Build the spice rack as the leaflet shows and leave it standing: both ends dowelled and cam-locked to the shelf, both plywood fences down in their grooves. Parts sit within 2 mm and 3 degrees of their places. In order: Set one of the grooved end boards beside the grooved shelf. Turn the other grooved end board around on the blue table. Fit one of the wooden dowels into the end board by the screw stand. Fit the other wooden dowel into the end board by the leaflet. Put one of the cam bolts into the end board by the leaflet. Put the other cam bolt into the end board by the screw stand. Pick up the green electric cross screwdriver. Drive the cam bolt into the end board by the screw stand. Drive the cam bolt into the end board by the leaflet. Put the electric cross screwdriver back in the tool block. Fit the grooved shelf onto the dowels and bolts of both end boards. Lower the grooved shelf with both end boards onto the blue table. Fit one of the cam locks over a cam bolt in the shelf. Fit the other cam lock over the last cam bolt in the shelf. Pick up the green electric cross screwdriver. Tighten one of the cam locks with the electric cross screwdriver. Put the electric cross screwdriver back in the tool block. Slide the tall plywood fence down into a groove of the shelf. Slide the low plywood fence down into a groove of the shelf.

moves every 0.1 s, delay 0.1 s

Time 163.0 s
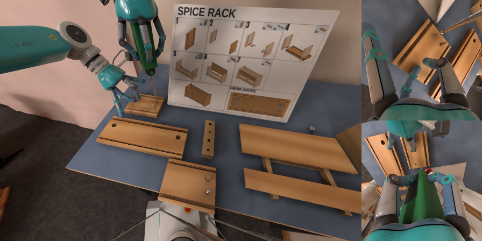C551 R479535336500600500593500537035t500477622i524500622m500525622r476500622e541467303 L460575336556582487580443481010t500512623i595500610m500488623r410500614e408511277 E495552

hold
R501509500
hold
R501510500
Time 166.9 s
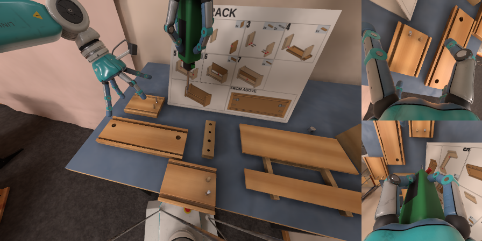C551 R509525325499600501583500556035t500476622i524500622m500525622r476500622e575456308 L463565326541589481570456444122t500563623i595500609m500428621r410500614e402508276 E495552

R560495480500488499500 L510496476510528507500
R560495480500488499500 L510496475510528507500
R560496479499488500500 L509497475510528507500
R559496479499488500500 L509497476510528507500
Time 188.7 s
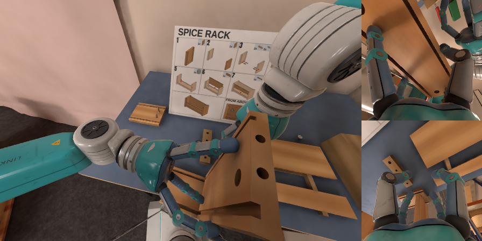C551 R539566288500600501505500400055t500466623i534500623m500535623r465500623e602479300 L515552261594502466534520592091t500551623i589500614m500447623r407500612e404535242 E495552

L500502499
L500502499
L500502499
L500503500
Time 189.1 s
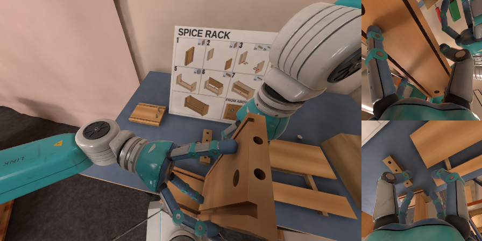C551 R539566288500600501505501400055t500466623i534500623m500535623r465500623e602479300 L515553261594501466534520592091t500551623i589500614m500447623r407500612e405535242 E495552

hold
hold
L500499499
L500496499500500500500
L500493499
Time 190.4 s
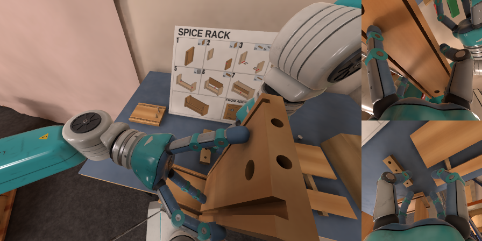C551 R539566288500600501505501400055t500466623i534500623m500535623r465500623e602479300 L515546261594501466534520592091t500551623i589500614m500447623r408500612e402533244 E495552

hold
hold
R500482501500503500500t500508500i492500500m500491500r509500500 L493495516490499503500
R500464503500506500500t500511500i488500500m500488500r513500500 L486492532480499507500
R499453506500507500500t500512500i488500500m500488500r513500500 L481491541474499509500m500558476r505500504
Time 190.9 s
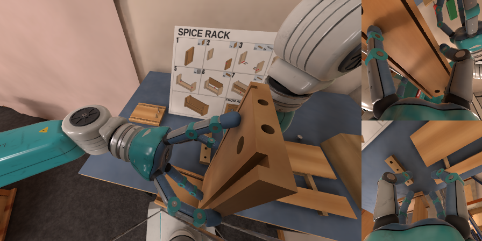C551 R539561289500600501501501400049t500469623i532500623m500531623r469500624e602477300 L513545266594501466532531590090t500551623i589500615m500447623r408500612e402532246 E495552

R499447506500508500500t500512500i487500500m500487500r513500500 L480491541470499510500
R499444505500509500500t500512501i487500500m500487500r513500500 L482493534469499510500
R499444505500509500500t500504499i494500498m500494498r507500498 L486495524468499508500
R499444505500509500500t500515492i478500488m500478488r523500487 L489497516468499507500
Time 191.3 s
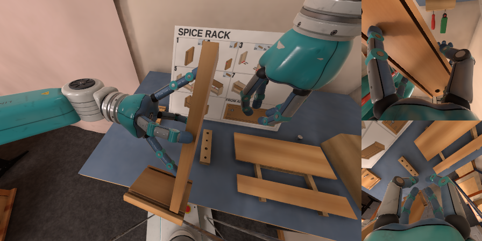C551 R539538291500600501489501401020t500484624i517500624m500517624r483500624e606462299 L505542282594500467523571566090t500551623i589500615m500448623r408500613e399525256 E495552

R500444505500509500500t500504498i495500498m500495498r505500498 L489498513468499508500
R500444505499509500500t500515493i481500489m500480489r519500489 L489498512467499508500i494500504r505500504
R500445505499509500500t500514492i481500488m500480487r519500487 L490498511467499507500
R500444505500509499500t500497503i505500504m500504504r495500504e504466488 L490498512467499508500
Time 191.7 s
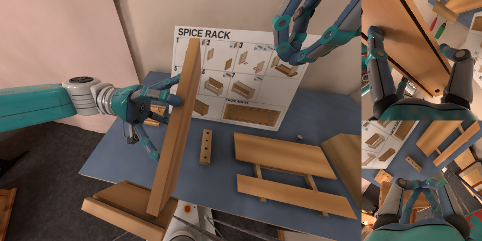C551 R539514294500600500475500403001t500492620i506500618m500507619r494500619e609446296 L500542288595495470513596524090t500551623i588500615m500448623r408500613e397521260 E495552

R500446505500509499500t500496502i504500503m500502502r497500502e501468488 L490498511467499508500r507500505
R500455504499507500500i503500502m500502501e502477489 L490497512467499508500
R500468502499505500500t500498501i503500502m500502501r496500502 L489498512467499508500
R501483501500503500500 L489497513467499507500
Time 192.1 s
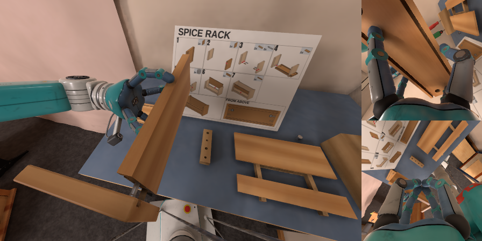C551 R539493296500600500464500407007t500489622i509500621m500509621r492500621e611433290 L496542294596493474500597475090t500551623i588500615m500448623r409500613e395517263 E495552

R500494500m500502502 L489496515467499507500
Rt500500501 L488495519467500508500
L487493522467501508500
L487491527467501509500
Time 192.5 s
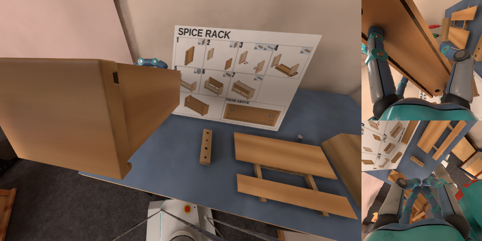C551 R539490296500600500462500408010t500488623i511500623m500512623r489500623e611431289 L491541302597493478490572431090t500551623i588500615m500448623r409500613e393512267 E495552

L486490531467502509500
L485488533468502508500
L485488533468502508500
L484488534467502509500
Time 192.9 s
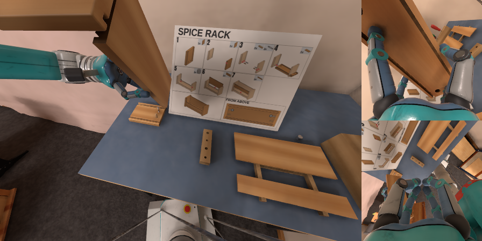C551 R539490296500600500462500408010t500488623i511500623m500512623r488500623e611431289 L484537316598495479481529406090t500551623i588500615m500448623r409500613e395503276 E495552

L485488533468502509500
L488490527475501507500
L492492518482501504500
L496495508491501502500
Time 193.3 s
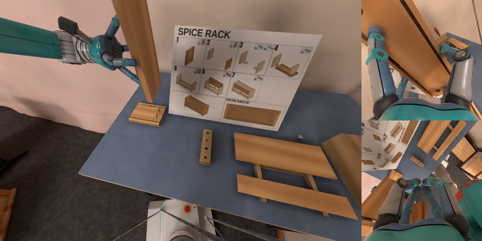C551 R539490296500600500462500408010t500488623i511500623m500512623r488500623e611431289 L478534330597498477477485404090t500551623i588500615m500448623r409500613e403496283 E495552

L499497502498500501500
hold
L500498499
hold
R500503499e501516505 L500503499e500508498
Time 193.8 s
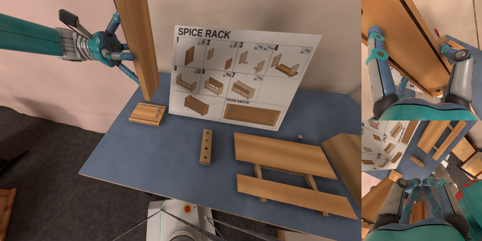C551 R539490296500600500462500408010t500488623i511500623m500512623r488500623e611431289 L477533331597498477477480405090t500551623i588500615m500448623r409500613e405496285 E495552

R500512499e502535509 L500511499e500517498
R501520499e501546510 L501519499e501524498
R501523499e500547509 L500523500e503526499
R500523498e499543507 L500523499e503526499
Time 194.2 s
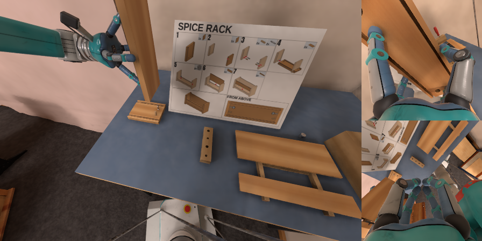C551 R539491296500600500462500408010t500488623i511500623m500512623r488500623e612439292 L478534331597498477477480405090t500551623i588500615m500448623r409500613e406498284 E495552

R500521498e499539506 L500520498e501524499
R500518498e498534505 L500517498500500500500e499521499
R500517499e498533505 L500515499e498519500
R500511499e497530504 L500510499e494517500
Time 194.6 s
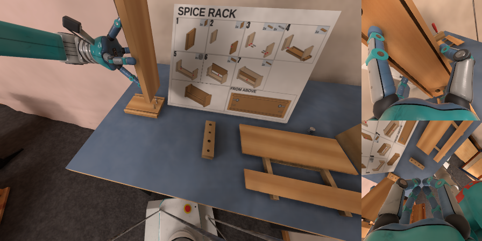C551 R539492296500600500462500408010t500488623i511500623m500512623r488500623e611448295 L477535331597498477477480405090t500551623i588500615m500448623r409500613e407500283 E495552

Re497520503 Le494509500
L500498499
hold
hold
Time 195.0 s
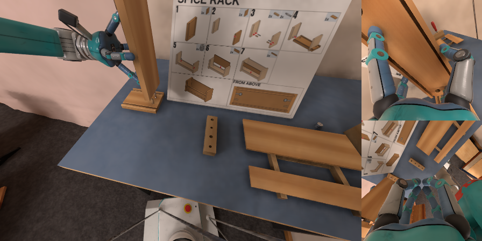C551 R539490296500600500462500408010t500488623i511500623m500512623r488500623e610451296 L477533331597498477477480405090t500551623i588500615m500448623r409500613e405499283 E495552

R500500499
L500500499
L499503500502500500500
L499505500503501500500
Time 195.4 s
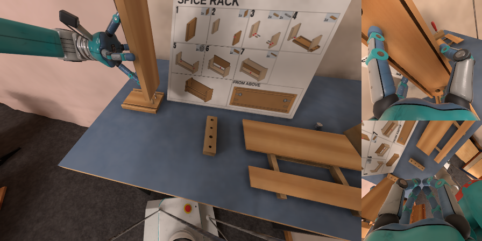C551 R539491296500600500462500408010t500488623i511500623m500512623r488500623e610451296 L477534331597498477477480405090t500551623i588500615m500448623r409500613e405499283 E495552

hold
L500500499501500501500
L500498499
hold
